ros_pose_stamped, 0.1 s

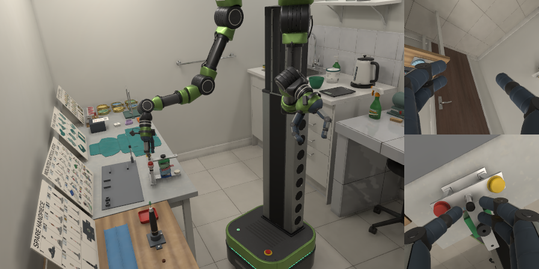R 639 -230 965, -7 -9 -99, -63 -77 11, 20, tips 0 -21 145, 12 18 147, -12 15 146. L 388 562 1228, 41 46 -79, -38 87 31, 67, tips 0 42 145, 12 -42 147, -12 -41 147. Base. Camera 1247 1199 1705, -50 -77 -40, -81 58 -8
right_pose: {position: {x: 0.6393, y: -0.2297, z: 0.9651}, orientation: {x: 0.940, y: -0.337, z: -0.015, w: 0.054}}
right_gripper: {position: 0.0205}
right_thumb: {thumb_x: 0.0000, thumb_y: -0.0209, thumb_z: 0.1453}
right_index: {index_x: 0.0115, index_y: 0.0184, index_z: 0.1470}
right_middle: {middle_x: -0.0115, middle_y: 0.0151, middle_z: 0.1460}
left_pose: {position: {x: 0.3877, y: 0.5619, z: 1.2281}, orientation: {x: -0.146, y: 0.934, z: 0.205, w: 0.253}}
left_gripper: {position: 0.0668}
left_thumb: {thumb_x: 0.0000, thumb_y: 0.0423, thumb_z: 0.1453}
left_index: {index_x: 0.0115, index_y: -0.0418, index_z: 0.1468}
left_middle: {middle_x: -0.0115, middle_y: -0.0414, middle_z: 0.1467}
base: {forward: 0.0000, left: 0.0000, turn_left: 0.000}

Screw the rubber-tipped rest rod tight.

right_pose: {position: {x: 0.6384, y: -0.2307, z: 0.9652}, orientation: {x: 0.999, y: -0.028, z: 0.000, w: 0.046}}
right_gripper: {position: 0.0212}
right_thumb: {thumb_x: 0.0000, thumb_y: -0.0199, thumb_z: 0.1452}
right_index: {index_x: 0.0115, index_y: 0.0192, index_z: 0.1470}
right_middle: {middle_x: -0.0115, middle_y: 0.0176, middle_z: 0.1466}
left_pose: {position: {x: 0.3880, y: 0.5621, z: 1.2279}, orientation: {x: -0.146, y: 0.934, z: 0.205, w: 0.253}}
left_gripper: {position: 0.0672}
left_thumb: {thumb_x: 0.0000, thumb_y: 0.0422, thumb_z: 0.1453}
left_index: {index_x: 0.0115, index_y: -0.0420, index_z: 0.1467}
left_middle: {middle_x: -0.0115, middle_y: -0.0417, middle_z: 0.1468}
base: {forward: -0.0001, left: 0.0000, turn_left: 0.000}
